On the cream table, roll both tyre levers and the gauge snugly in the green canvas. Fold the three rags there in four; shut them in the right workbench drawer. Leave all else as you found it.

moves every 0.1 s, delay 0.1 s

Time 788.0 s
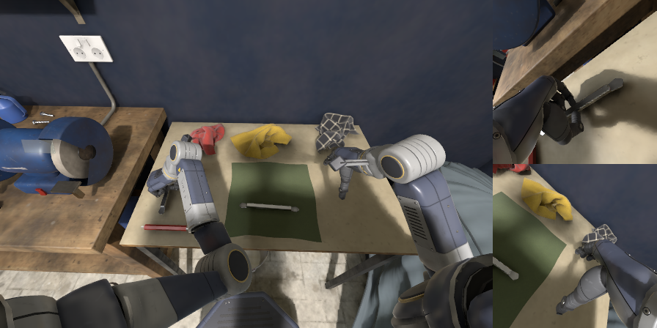C550 R561617334500600500495500600096t515488623i521606624m504606625r487607622l472604602e598616261 L428650346500600500600500497003t518467606i518442608m506455563r490458556l478458551e485616274 E497550

hold
hold
hold
L509493498501504500500
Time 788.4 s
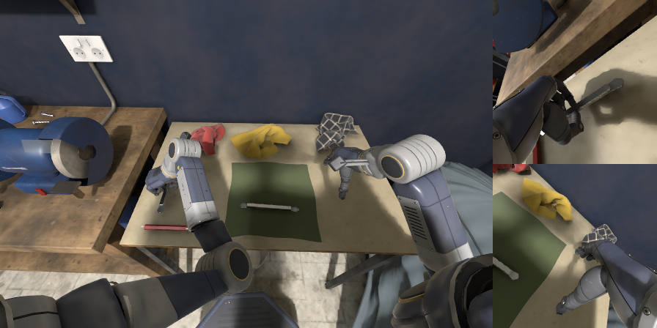C550 R561617334500600500495500600096t515488623i521606624m504606625r487607622l472604602e598616261 L428649346500600500600500497003t518467606i518442608m506455563r490458556l478458551e485615274 E497550

L519488497501509500500
L522486496500512500500
L522486495500512500500
L521487496500511500500
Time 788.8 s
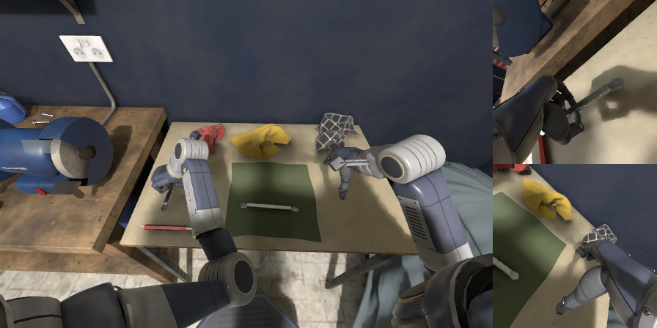C550 R561617334500600500495500600096t515488623i521606624m504606625r487607622l472604602e598616261 L437643345500600500598500482003t518467606i518442608m506455563r490458556l478458551e487617268 E497550

L521488496500511500500e507499488
L523492495500513500500e506501485
L525496493500514500500e503506481
L525499492500515500500e500508480
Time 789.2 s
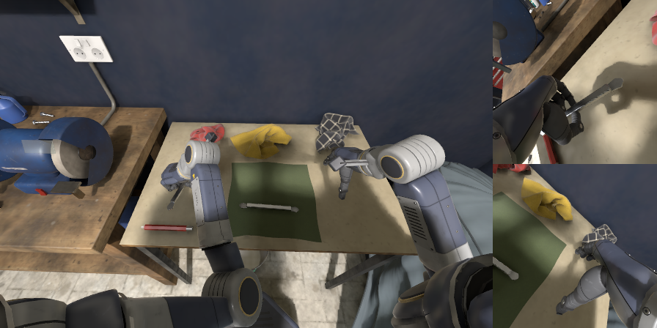C550 R561617334500600500495500600096t515488623i521606624m504606625r487607622l472604602e598616261 L449640342499600500592501461003t518467606i518442608m506455563r490458556l478458551e489618261 E497550

L525499492500515499500
L524499492500514499500
L525499492500514500500
L525499493500515500500
